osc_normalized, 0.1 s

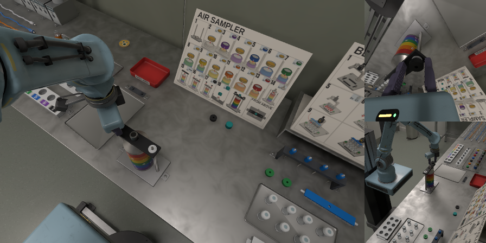R 427 171 212, 1 0 -100, 51 86 1, 41. Base. Camera 285 -125 664, 45 26 -86, 55 -83 4

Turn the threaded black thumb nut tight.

[-0.018, 0.001, 0.002, -0.006, -0.004, 0.324, -0.13, 0.000, 0.000, 0.000]
